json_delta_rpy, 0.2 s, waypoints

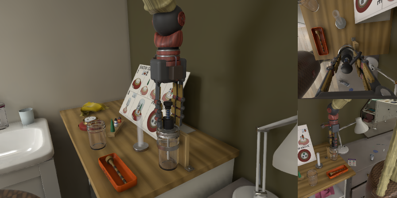R 496 234 160, -1 0 -100, 100 2 -1, 45. Camera 213 -225 382, 42 87 -28, 90 -44 -3

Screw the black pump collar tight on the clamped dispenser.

{"arm": {"position": {"x": -1.0, "y": -0.1, "z": 0.2}, "rotation": {"roll": 0.5, "pitch": 0.0, "yaw": 30.5}}}
